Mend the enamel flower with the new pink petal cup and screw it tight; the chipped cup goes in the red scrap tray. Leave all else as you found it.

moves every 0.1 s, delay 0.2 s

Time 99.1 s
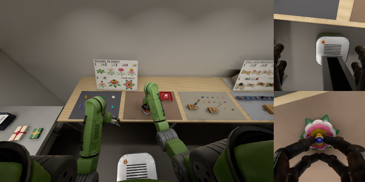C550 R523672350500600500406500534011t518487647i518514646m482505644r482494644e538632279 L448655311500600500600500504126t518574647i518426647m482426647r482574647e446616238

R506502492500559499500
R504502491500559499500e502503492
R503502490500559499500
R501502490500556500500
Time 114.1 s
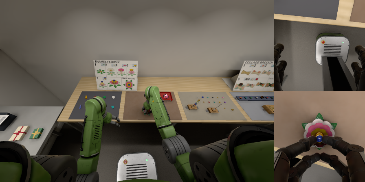C550 R523671342500600501593500538008t518489646i518513646m482508645r482495644e541617267 L448656311500600500600500504126t518574647i518426647m482426647r482574647e446616238

R494504498499539500500
R492504499499551500500
R492504501500557500500
R492504502500559500500
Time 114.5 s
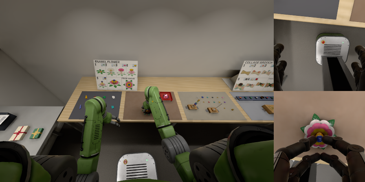C550 R521671342500600500600500496008t518489646i518513646m482508644r482495644e540619268 L448656311500600500600500504126t518574647i518426647m482426647r482574647e446616238

R493504504499559500500
R494504505499559500500
R496504506499559500500
R497504507499559501500
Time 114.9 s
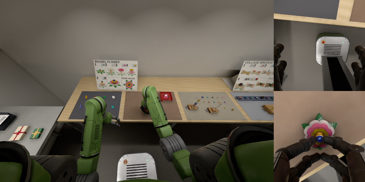C550 R518671343500600501570500429008t518489646i518513645m482508644r482495644e539622270 L448656311500600500600500504126t518574647i518426647m482426647r482574647e446616238

R499504508499559501500
R501504507499559501500
R503504507500559500500
R505504506500559500500
